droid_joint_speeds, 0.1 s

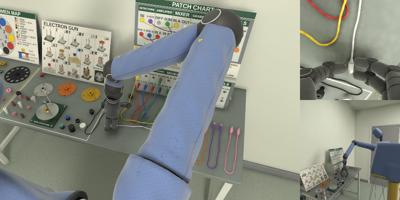R joints 105 12 -127 110 -44 5 -15, 634 76 870, -6 16 -99, -94 -34 0, 14, tips 0 -19 159, 15 18 160, -15 17 160. Torso joints 751. Base. Camera 24 -310 1843, 63 19 -75, 29 -96 0

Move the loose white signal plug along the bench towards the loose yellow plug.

[-0.06, -0.01, -0.02, -0.04, 0.01, -0.04, -0.03, 0.91, 0.000, 0.000, 0.000, 0.000, 0.000, 0.000, 0.000, 0.000, 0.000, 0.001, 0.000, 0.000, 0.00]
